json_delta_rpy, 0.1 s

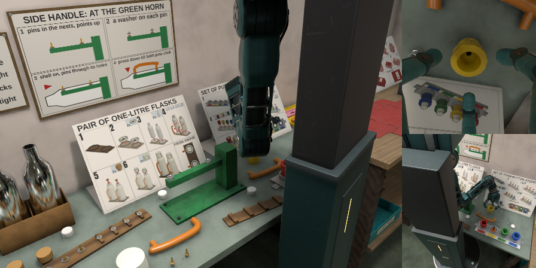R 261 -262 824, 0 0 -100, 50 87 0, 73, tips 0 -45 153, 39 22 153, -39 22 153. Base. Camera -327 627 1391, 63 -64 -44, -73 -68 -5

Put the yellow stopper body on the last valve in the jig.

{"arm": {"position": {"x": -0.8, "y": -0.3, "z": -10.3}, "grip": 0.42}}
